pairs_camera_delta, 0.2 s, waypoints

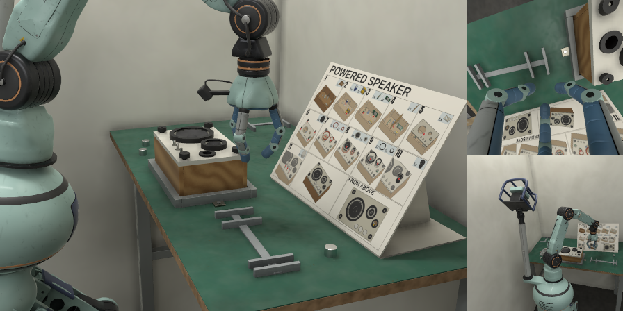R 34 -9 1101, -1 95 33, 43 -29 86, 38, tips 0 -27 147, 23 13 147, -24 14 147. Base. Camera 481, 0 -95 -32

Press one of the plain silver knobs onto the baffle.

position x=+42 y=+20 z=-45 rotation rx=-0.4 ry=+8.0 rz=+2.6 grip=-1 thumb thumb_x=+0 thumb_y=+0 thumb_z=+0 index index_x=-1 index_y=+0 index_z=+0 middle middle_x=+0 middle_y=+0 middle_z=+0 | base forward=+0 left=+0 turn_left=+0.0
